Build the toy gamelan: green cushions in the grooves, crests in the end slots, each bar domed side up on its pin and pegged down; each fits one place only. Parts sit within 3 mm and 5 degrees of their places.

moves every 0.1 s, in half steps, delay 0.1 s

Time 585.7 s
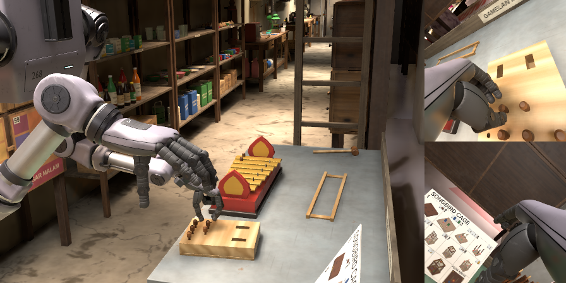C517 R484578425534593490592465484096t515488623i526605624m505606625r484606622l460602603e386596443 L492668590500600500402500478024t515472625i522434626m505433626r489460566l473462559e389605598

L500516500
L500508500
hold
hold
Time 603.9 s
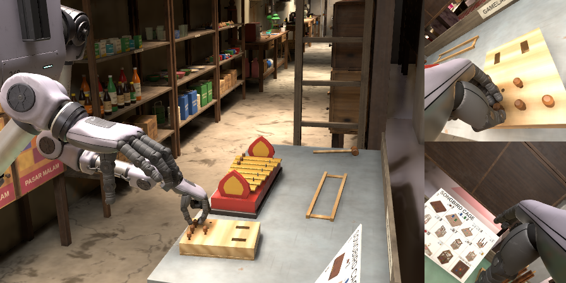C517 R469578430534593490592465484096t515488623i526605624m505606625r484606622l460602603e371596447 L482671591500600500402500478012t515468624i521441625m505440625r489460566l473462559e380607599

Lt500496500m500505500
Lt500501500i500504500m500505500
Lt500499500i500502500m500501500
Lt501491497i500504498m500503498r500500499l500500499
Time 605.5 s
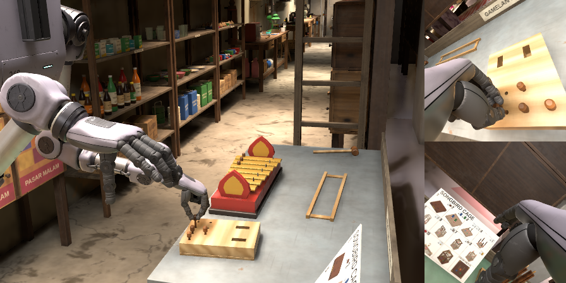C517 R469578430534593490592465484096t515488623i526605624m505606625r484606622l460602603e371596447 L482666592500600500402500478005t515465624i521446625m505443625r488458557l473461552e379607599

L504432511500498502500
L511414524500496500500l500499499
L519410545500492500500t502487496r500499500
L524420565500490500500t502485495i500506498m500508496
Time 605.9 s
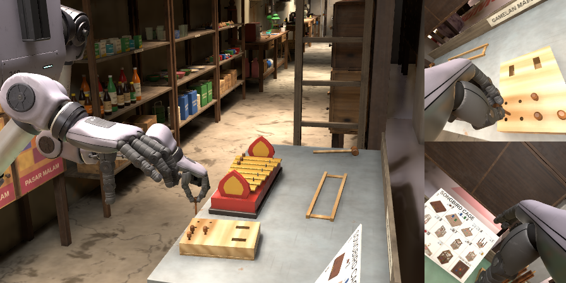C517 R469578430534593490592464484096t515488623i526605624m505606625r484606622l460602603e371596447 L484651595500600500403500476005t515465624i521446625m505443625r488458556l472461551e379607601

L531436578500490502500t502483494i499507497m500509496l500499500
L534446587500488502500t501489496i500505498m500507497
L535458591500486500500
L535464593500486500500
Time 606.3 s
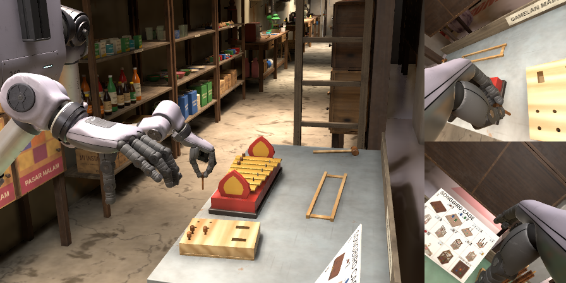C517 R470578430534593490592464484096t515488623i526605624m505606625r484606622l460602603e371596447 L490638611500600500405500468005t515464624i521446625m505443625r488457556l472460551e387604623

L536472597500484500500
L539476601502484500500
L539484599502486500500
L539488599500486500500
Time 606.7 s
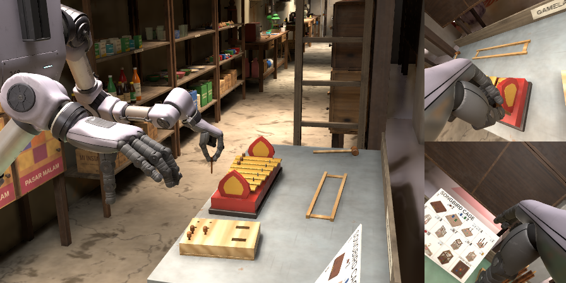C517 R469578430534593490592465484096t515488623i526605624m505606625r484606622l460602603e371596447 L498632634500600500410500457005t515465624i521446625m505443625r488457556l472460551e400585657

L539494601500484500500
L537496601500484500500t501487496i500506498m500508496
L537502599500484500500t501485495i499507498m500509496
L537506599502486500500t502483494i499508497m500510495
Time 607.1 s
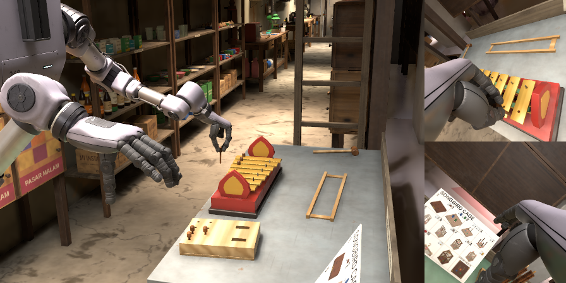C517 R469578430534593490592465484096t515488623i526605624m505606625r484606622l460602603e371596447 L505631653499600499415499448005t515464624i521446625m505443625r488457556l472460551e407569670

L539512599502486498500
L539518599502486498500
L536526597500484500500
L535536593500484500500
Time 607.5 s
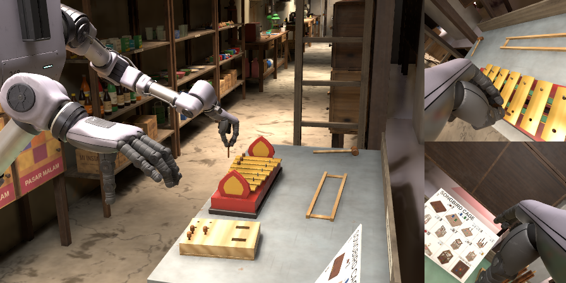C517 R469578430534593490592465484096t515488623i526605624m505606625r484606622l460602603e371596447 L513634674500600499420499439004t515464624i521447625m505443625r488457556l472460551e413564672

L531548582502488500500
L524556567502490500500
L515556540502494500500
L508550521
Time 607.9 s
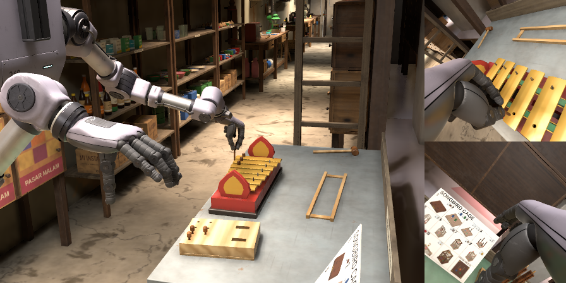C517 R470578430534593490592464484096t515488623i526605624m505606625r484606622l460602603e372596447 L519645691499600499427499432004t515464624i521447625m505443625r488457556l472460551e422577660

L503532506
L500514500502500500500
Lt501489497i500503499m500508497
hold
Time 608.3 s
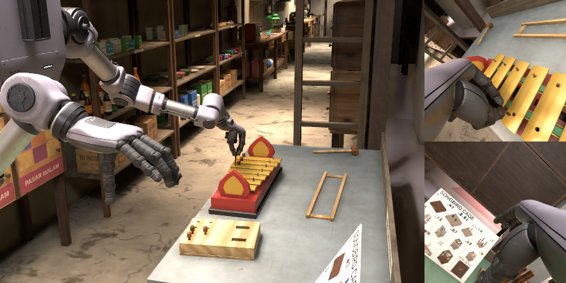C517 R469578430534593490592464484096t515488623i526605624m505606625r484606622l460602603e372596447 L519649692500600499427499432004t515464624i521447625m505443625r488457556l472460551e423580657

Lt501489496
Lm500508496
L502502498502500500500
L504506497506500497500
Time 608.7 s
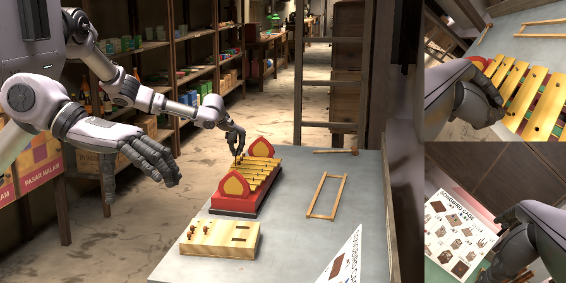C517 R469578430534593490592465484096t515488623i526605624m505606625r484606622l460602603e372596447 L519649692500600500427500432005t515464624i521447625m505443625r488457556l472460551e423580657

L505510495506500497500
L503512495504500497500
L502512498
L498510500
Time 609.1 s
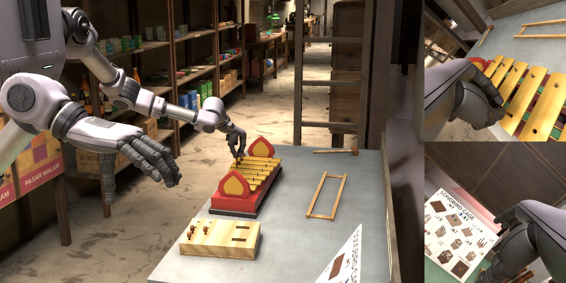C517 R469578430534593490592465484096t515488623i526605624m505606625r484606622l460602603e372596447 L520651691501600503427503432005t515465624i521447625m505443625r488457556l472460551e424582654

L500506500
L500506500
L500506500
L500508500
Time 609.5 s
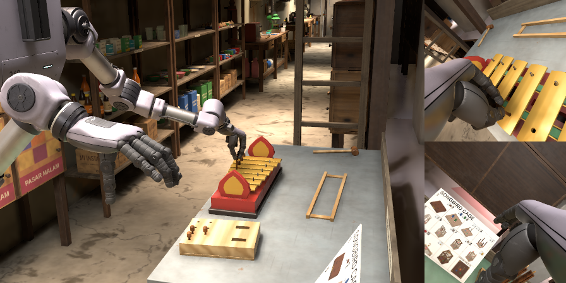C517 R469578430534593490592465484096t515488623i526605624m505606625r484606622l460602603e372596447 L520653691501600503427503432005t515465624i521447625m505443625r488457556l472460551e424583653

L500510500
L500512500
L500512500
L500510500
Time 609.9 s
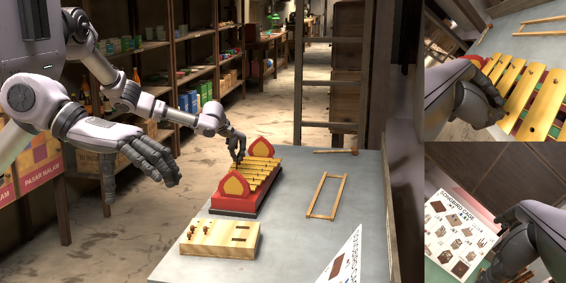C517 R469578430534593490592465484096t515488623i526605624m505606625r484606622l460602603e372596447 L520655691501600503427503432005t515465624i521447625m505443625r488457556l472460551e425584652

L500510500
L500510500
L500510500
L500510500
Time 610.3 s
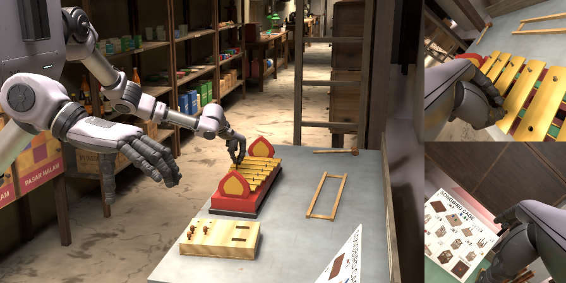C517 R469578430534593490592465484096t515488623i526605624m505606625r484606622l460602603e372596447 L520657691502600503427503432005t515465624i521447625m505443625r488457556l472460551e426585651

L498508500
L500506500
L500506500
L500508500
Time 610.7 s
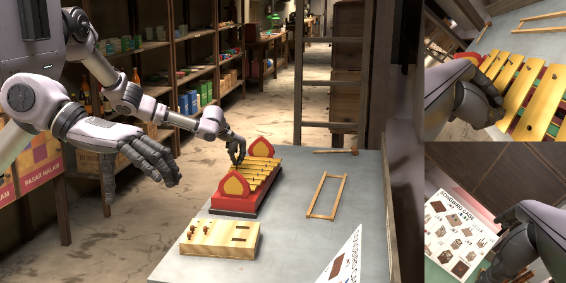C517 R469578430534593490592465484096t515488623i526605624m505606625r484606622l460602603e372596447 L520658691501600503427503432005t515465624i521447625m505443625r488457556l472460551e426585650

L500510500
L500512500
L500512500
L498512500
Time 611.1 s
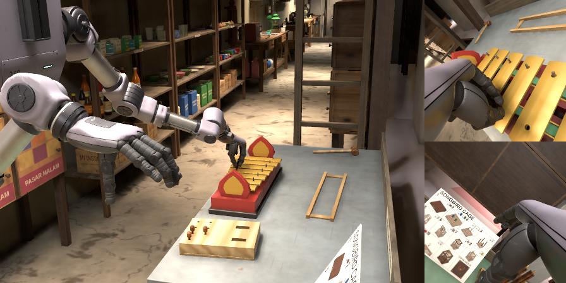C517 R469578430534593490592465484096t515488623i526605624m505606625r484606622l460602603e372596447 L520661691501600503427503432005t515465624i521447625m505443625r488457556l472460551e428586648

L500512500
L500508500
L500504500
L500502500
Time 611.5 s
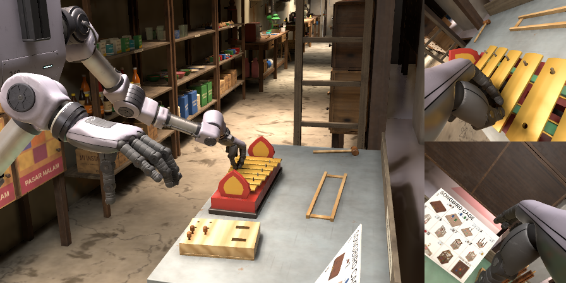C517 R469578430534593490592465484096t515488623i526605624m505606625r484606622l460602603e372596447 L520663691502600503427503432005t515465624i521447625m505443625r488457556l472460551e429587646

hold
hold
Lt501490497i500503499
L500502500t500496499i500501500m500503499
Lt500501500i500499500m500499500
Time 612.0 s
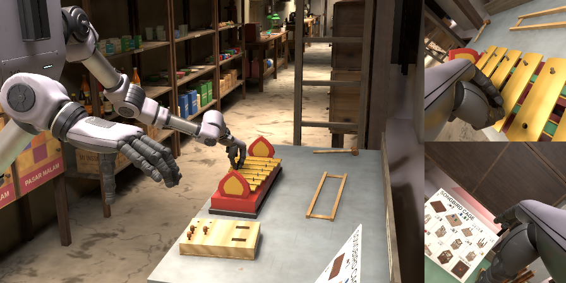C517 R469578430534593490592465484096t515488623i526605624m505606625r484606622l460602603e371596447 L520663691502600503427503432005t515465624i521447625m505443625r488457556l472460551e429587646

hold
Li500499500m500499500
Lt500501500i500499500m500499500
Lt500502500i500497500m500498500
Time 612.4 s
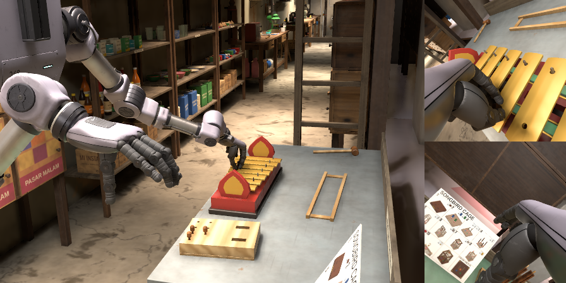C517 R469578430534593490592465484096t515488623i526605624m505606625r484606622l460602603e371596447 L520663691502600503427503432008t515466624i521445625m505441626r488457556l472460551e429587646

Lt500501500i500498500m500499500
L500486500t500503500i500495500m500496500
L500466500t500506500i501490500m500494500r500502504l500502504
L497442492t500505500r500503506l501503505
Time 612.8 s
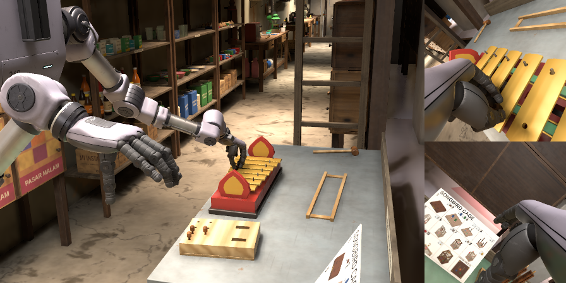C517 R469578430534593490592465484096t515488623i526605624m505606625r484606622l460602603e371596447 L520660691502600503427503432016t515470624i522440625m505437625r488457557l472460552e427586648

L492428479500504500500r500503507l501502506
L484424456500508500500r500501505l500501505
L478432437498510502500r500500504
L473444420498512502500l500500502
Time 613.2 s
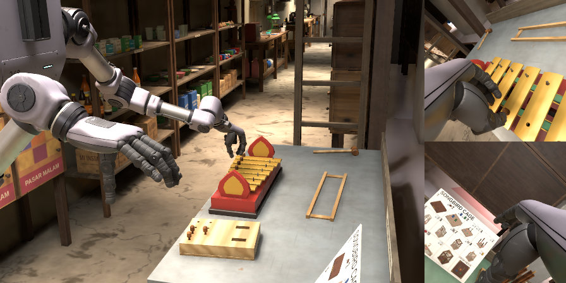C517 R470578430534593490592465484096t515488623i526605624m505606625r484606622l460602603e371596447 L517647685502600504424504435024t514473624i522434625m505434626r489460564l473462558e419581657

L470456412498514502500r500500502
L467468407496516503500
L467476407496516501500
L468482406498516500500
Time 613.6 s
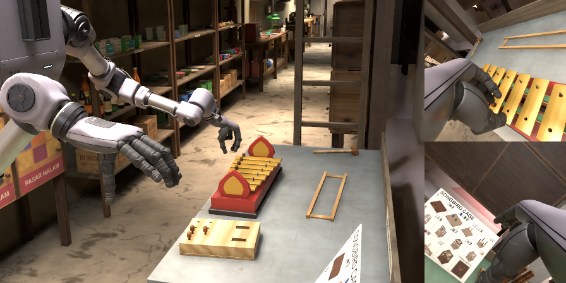C517 R469578430534593490592465484096t515488623i526605624m505606625r484606622l460602603e371596447 L511637664502600503417503444024t514473624i522434625m505434626r489460566l473462559e409574666

L467488407498516502500
L471494418498514502500
L477498433498512500500
L486500460
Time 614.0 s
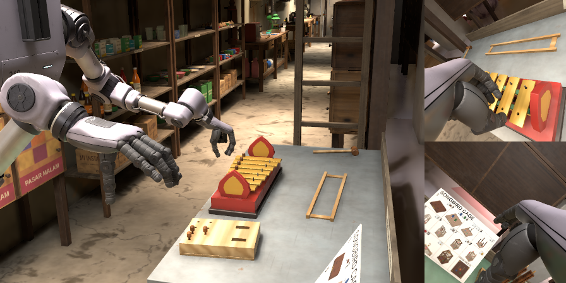C517 R469578430534593490592465484096t515488623i526605624m505606625r484606622l460602603e372596447 L505636647502600502412502452024t514473624i522434625m505434626r489460566l473462559e404580662

hold
hold
hold
hold
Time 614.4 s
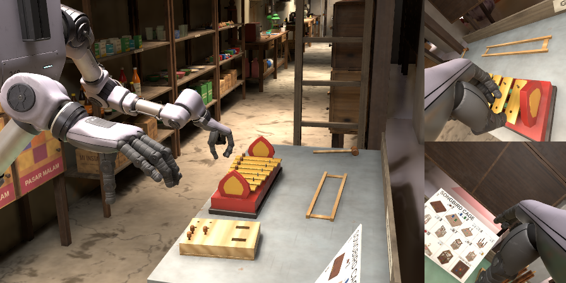C517 R470578430534593490592464484096t515488623i526605624m505606625r484606622l460602603e372596447 L504636645501600502412502453024t514473624i522434625m505434626r489460566l473462559e404581661

B503493500
L500500500 B509480500
L501502494 B515466500
B517460500
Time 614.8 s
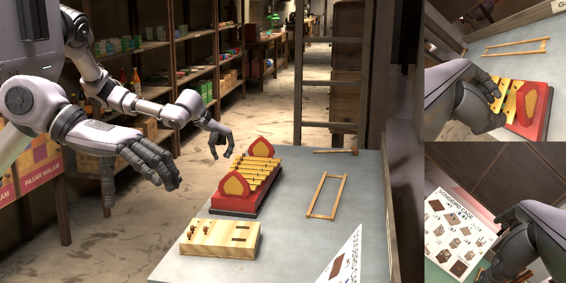C517 R470578422534593490592464484096t515488623i526605624m505606625r484606622l460602603e372596440 L505636638501600502412502453024t514473624i522434625m505434626r489460566l473462559e404581653

B516464500
B511476500
hold
hold
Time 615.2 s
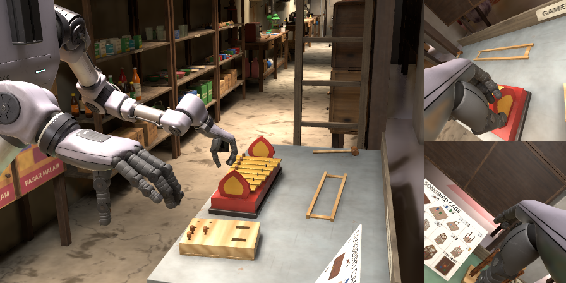C517 R472577409534593490592464484096t515488623i526605624m505606625r484606622l460602603e373596427 L506636625501600501412502453024t514473624i522434625m505434626r489460566l473462559e406581641

hold
hold
hold
hold
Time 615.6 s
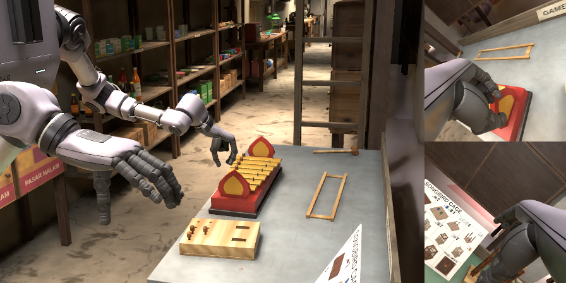C517 R471578410534593490592465484096t515488623i526605624m505606625r484606622l460602603e373596428 L506636626501600502412502453024t514473624i522434625m505434626r489460566l473462559e406581642

L492502479500504500500
L483504452500508500500
L474508427500512500500
L473512418500514500500
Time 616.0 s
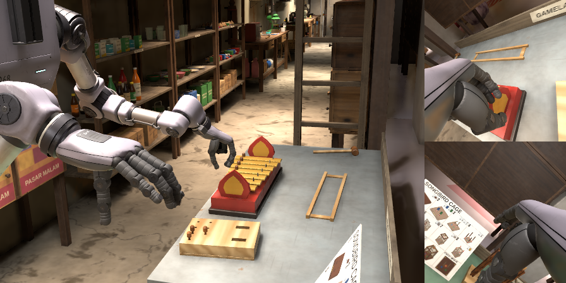C517 R471578410534593490592465484096t515488623i526605624m505606625r484606622l460602603e373596428 L504636620502600502410502456024t514473624i522434625m505434626r489460566l473462559e404584638

L469520410498514502500
L467526408498514502500
L469534408498514500500
L470542416500514500500
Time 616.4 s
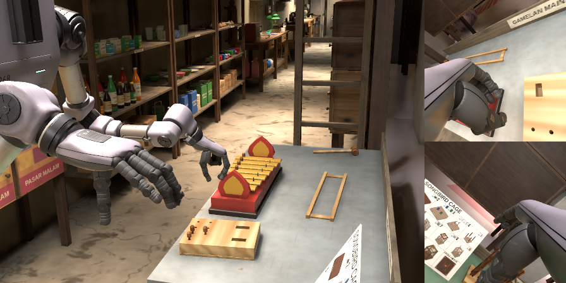C517 R471578410534593489592465484096t515488623i526605624m505606625r484606622l460602603e373596428 L497642599501600501406501467024t514473624i522434625m505434626r489460566l473462559e394601613

L473552420500514500500
L474560427498512500500
L479570441498510502500
L484574458500508500500
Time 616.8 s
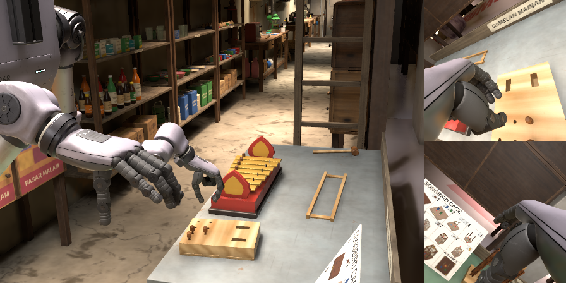C517 R471578410534593489592465484096t515488623i526605624m505606625r484606622l460602603e374596428 L492652585501600500403501475024t514473624i522434625m505434626r489460566l473462559e389606596

L492566477
L494550491498502500500
L498528498
hold
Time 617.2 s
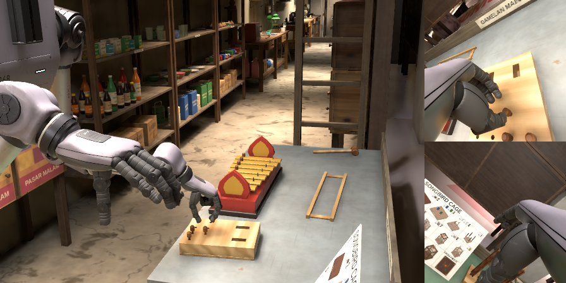C517 R471578410534593490592465484096t515488623i526605624m505606625r484606622l460602603e373596428 L490664580500600500403500478024t514473624i522434625m505434626r489460566l473462559e387607589

hold
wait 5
L500500502
hold
hold
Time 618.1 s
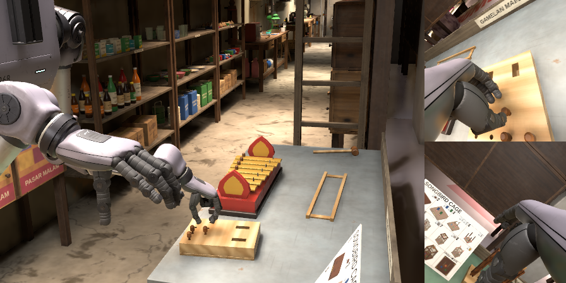C517 R471578410534593490592465484096t515488623i526605624m505606625r484606622l460602603e373596428 L490665580500600500403500478024t514473624i522434625m505434626r489460566l473462559e387607589

hold
L500508500
L498518500
L498524500
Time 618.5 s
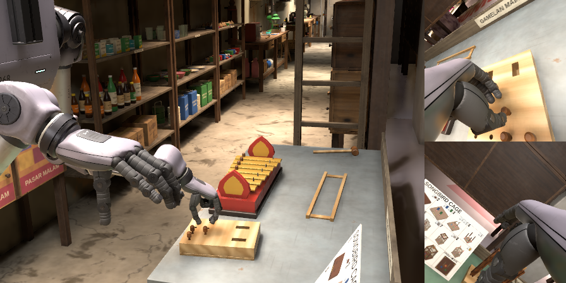C517 R471578410534593490592465484096t515488623i526605624m505606625r484606622l460602603e373596428 L490666580500600500403500478024t514473624i522434625m505434626r489460566l473462559e387607589

L500524500
L502520500
L500516500
hold
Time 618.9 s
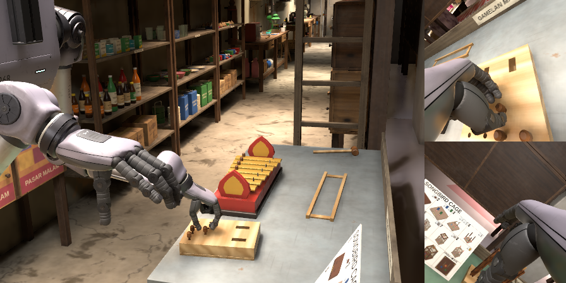C517 R471578410534593490592465484096t515488623i526605624m505606625r484606622l460602603e373596428 L490671580500600500403500478024t514473624i522434625m505434626r489460566l473462559e387607588

hold
hold
Lt501498501i500502501m500504500
Lt501496501i500503501m500505500
Li500504500m500506499
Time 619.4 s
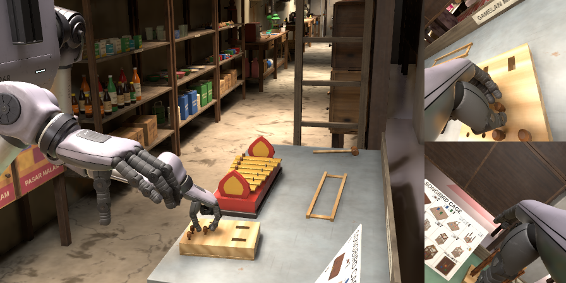C517 R471578410534593490592465484096t515488623i526605624m505606625r484606622l460602603e373596428 L490671580500600500403500478022t515472624i522434626m505436626r489460566l473462559e387607588

Lt500495500i499507500m500506500
Lt500494500i499506500m500505500
Lt500494500i499506500m500505500
Lt500495500i499507500m500505500
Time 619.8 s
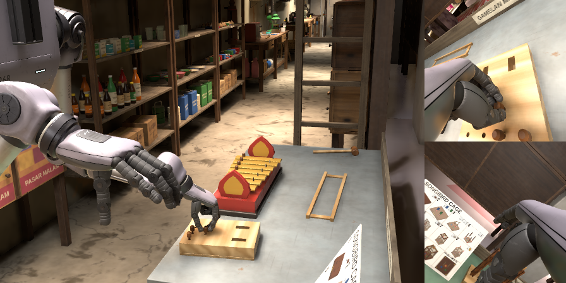C517 R471578410534593490592465484096t515488623i526605624m505606625r484606622l460602603e373596428 L490671580500600500403500478009t515466625i521442626m505443626r489460566l473462559e387607588

Lt500498499i500503499m500501499
Lt501491497i500505498m500503498r500500499
Lt502482493i499507496m500506496r500500497l500500498
Lt502477492i499510496m500509496
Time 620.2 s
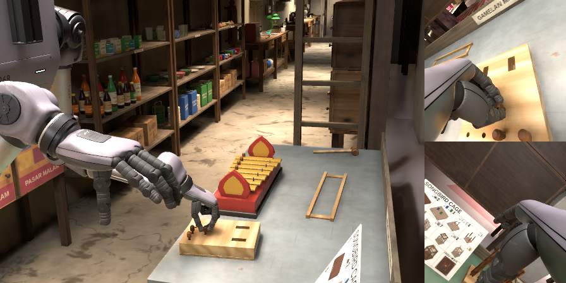C517 R471578410534593490592465484096t515488623i526605624m505606625r484606622l460602603e373596428 L490671580500600500403500478006t515465624i521443626m505444625r489460565l473462559e387607588

Lt502479492i499511496r500500497l500500497
Lt502481493r500500497
Li499512495l500500498
Lr500500497l500500498
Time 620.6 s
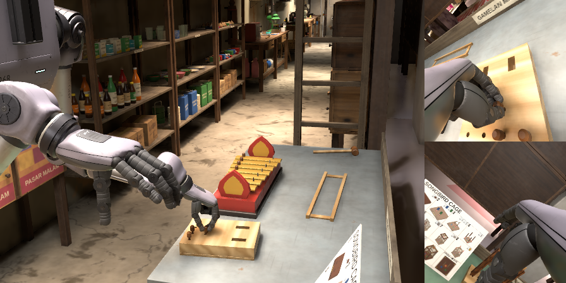C517 R471578410534593490592465484096t515488623i526605624m505606625r484606622l460602603e373596428 L490671580500600500403500478005t515463624i521443626m505444625r489460561l473462556e387607588

hold
Lr500499497l500499498
L500490500
L500472500r500499498l500499498
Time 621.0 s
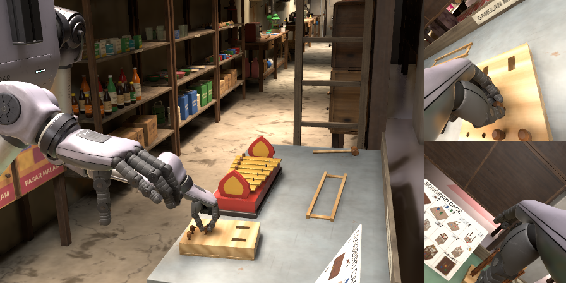C517 R471578410534593490592465484096t515488623i526605624m505606625r484606622l460602603e373596428 L490671580500600500403500478005t515463624i521443625m505444625r488459558l473462554e387607588

L500456500
L500448500r500499498l500499498
L501438508500498500500
L506416521500496500500
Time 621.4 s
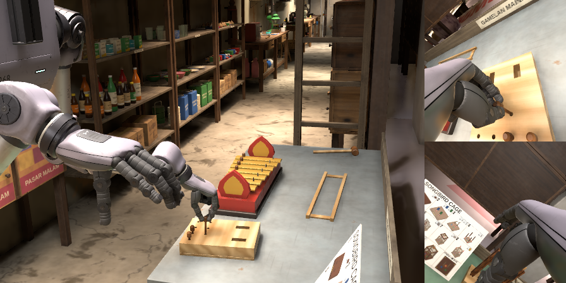C517 R471578410534593490592465484096t515488623i526605624m505606625r484606622l460602603e373596428 L490660581501600500403500477005t515463624i521443625m505444625r488458556l472461551e386607590

L514406542500494500500
L520414563500492502500
L523428581500488502500
L525440593500486500500
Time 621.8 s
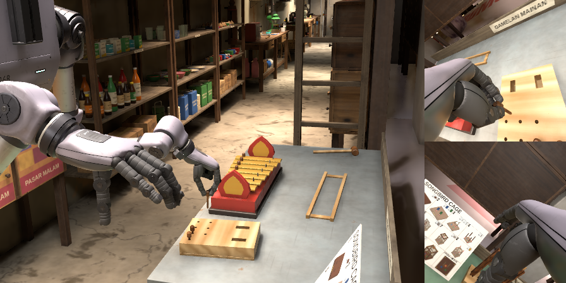C517 R471578410534593490592465484096t515488623i526605624m505606625r484606622l460602603e373596428 L494642593500600500404500471005t515463624i521443625m505444625r488458556l472460551e391603608

L526452599500484500500
L527462601502484502500
L529470604502484500500
L530478606500484500500
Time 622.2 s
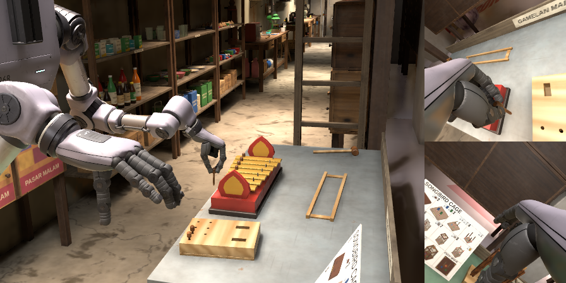C517 R471578410534593490592464484096t515488623i526605624m505606625r484606622l460602603e373596428 L499634614500600500408500460005t515463624i521443625m505444625r488458556l472460551e400586637

L530484608500484500500
L530488606500484500500
L530494608500484500500
L530498610500484500500
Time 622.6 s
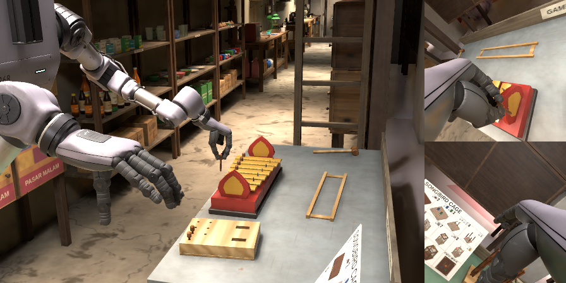C517 R471578410534593490592465484096t515488623i526605624m505606625r484606622l460602603e373596428 L505631636500600500413500450005t515463624i521443625m505445625r488458556l472460551e411558656

L530504608500484500500
L529510604502484498500
L528520607502482498500
L528528607502482500500
